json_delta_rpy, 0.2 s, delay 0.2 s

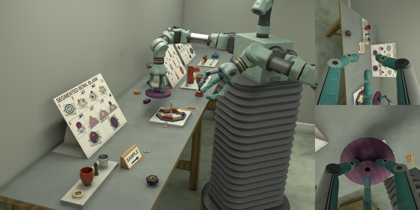R 523 -200 163, 1 0 -100, -99 13 -1, 44, tips 0 -30 146, 26 15 146, -27 15 146. L 524 351 341, 81 -11 -57, 58 6 81, 45, tips 0 30 146, 26 -16 147, -26 -16 147. Base. Camera 1123 1477 778, -31 -88 -37, -94 33 1

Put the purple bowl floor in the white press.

{"right": {"position": {"x": -14.8, "y": 15.7, "z": -6.0}, "grip": 0.20}, "left": {"position": {"x": -0.1, "y": 0.3, "z": -0.1}}}
